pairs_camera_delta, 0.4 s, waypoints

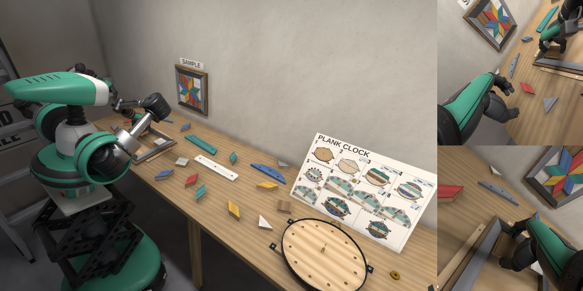R -458 -94 1366, -1 82 57, 64 -43 64, 51, tips 15 11 125, 24 77 125, 6 77 125, -10 42 56, -22 42 51. L -676 -291 1412, -1 82 57, -95 18 -27, 36, tips 15 -21 125, 24 -72 126, 6 -72 125, -10 -40 66, -22 -40 59. Base. Camera 764, 2 -82 -57

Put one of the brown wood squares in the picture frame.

R: position x=+2 y=+12 z=+7 grip=-15 thumb thumb_x=+1 thumb_y=+12 thumb_z=-1 index index_x=-1 index_y=-6 index_z=-1 middle middle_x=+0 middle_y=-7 middle_z=-2 ring ring_x=+0 ring_y=+0 ring_z=+0 little little_x=+1 little_y=-1 little_z=+1 | L: position x=+0 y=+0 z=+0 grip=-1 thumb thumb_x=+0 thumb_y=+1 thumb_z=+0 index index_x=+0 index_y=+0 index_z=+0 ring ring_x=+0 ring_y=+0 ring_z=-1 little little_x=+0 little_y=+0 little_z=-1
